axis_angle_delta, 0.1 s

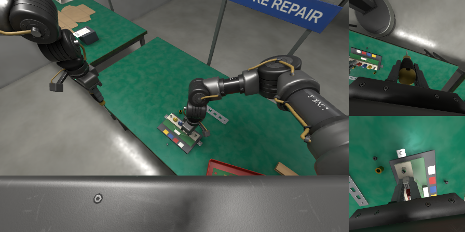R 426 -84 836, 0 0 -100, -74 68 0, 15. L 471 301 1075, -1 0 -100, 60 80 0, 32. Base. Head 0 60. Camera 117 0 1528, 50 0 -87, 0 -100 0

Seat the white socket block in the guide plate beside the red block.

right position: 0.0 0.0 0.0; gripper: 3.0
left position: 0.0 0.0 0.0; gripper: 0.0
base: 0.0 0.0 0.0
